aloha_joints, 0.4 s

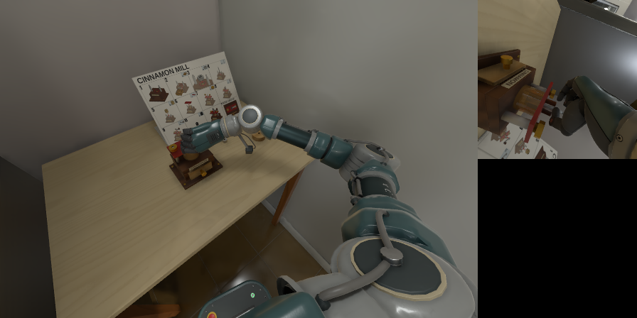R joints 51 53 -56 103 124 -39 -135, 570 -41 154, 76 55 -35, -58 81 2, 7, tips 18 31 107, 18 62 108, 7 43 71, -10 40 63, -22 39 57. Torso joints 677. Base. Camera 124 -34 553, 59 -25 -77, -40 -92 0
[0.886, 0.924, -0.969, 1.800, 2.165, -0.679, -2.355, 0.07, 0.018, 0.031, 0.107, 0.018, 0.062, 0.108, 0.007, 0.043, 0.071, -0.010, 0.040, 0.063, -0.022, 0.039, 0.057, 0.677, 0.000, 0.000, 0.000]

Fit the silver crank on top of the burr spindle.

[0.960, 0.961, -0.946, 1.854, 2.147, -0.707, -2.234, 0.07, 0.018, 0.031, 0.106, 0.018, 0.063, 0.108, 0.006, 0.044, 0.075, -0.010, 0.040, 0.066, -0.021, 0.039, 0.058, 0.677, 0.000, 0.000, 0.000]
